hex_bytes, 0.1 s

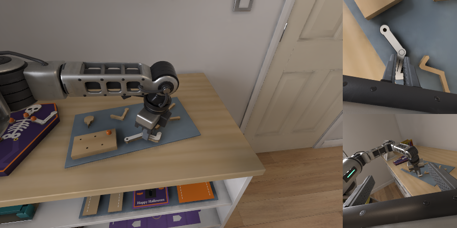R 301 89 201, -97 7 24, 25 11 96, 110. L -73 372 365, -26 96 12, 41 0 91, 15. Camera 403, 0 63 78, 100 0 0

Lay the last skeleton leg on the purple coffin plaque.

8008008008008008000008527EA7777F980281DFFF
